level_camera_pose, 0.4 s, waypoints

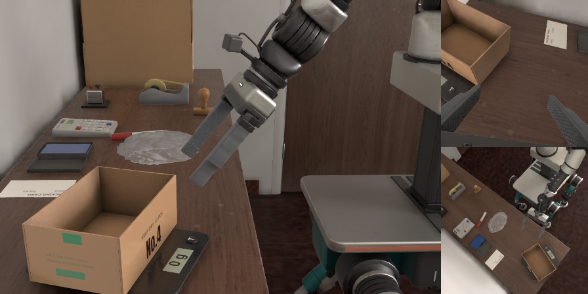R -41 323 804, -63 77 -11, -17 0 99, 119. Camera 1210, 0 34 94, 100 -1 0
R490581451437577489483500599119

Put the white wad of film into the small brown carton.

R484578491444582491485500599128
